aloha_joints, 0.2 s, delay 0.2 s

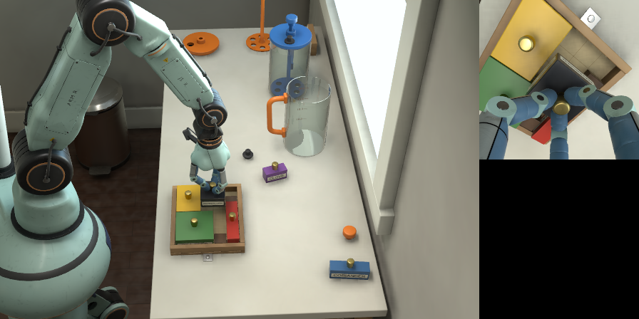R joints 11 17 128 2 28 6, 353 -73 102, 0 0 -100, 95 -32 0, 10, tips 0 -11 146, 13 7 146, -12 7 146. Torso joints 287. Base. Camera -194 -1159 1350, 36 63 -69, 86 -50 0
[0.194, 0.295, 2.236, 0.043, 0.494, 0.098, 0.07, 0.000, -0.011, 0.146, 0.013, 0.007, 0.146, -0.012, 0.007, 0.146, 0.287, 0.000, 0.000, 0.000]

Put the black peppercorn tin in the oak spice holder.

[0.193, 0.304, 2.236, 0.044, 0.485, 0.089, 0.18, 0.000, 0.015, 0.129, -0.020, -0.011, 0.118, 0.022, -0.013, 0.117, 0.287, 0.000, 0.000, 0.000]
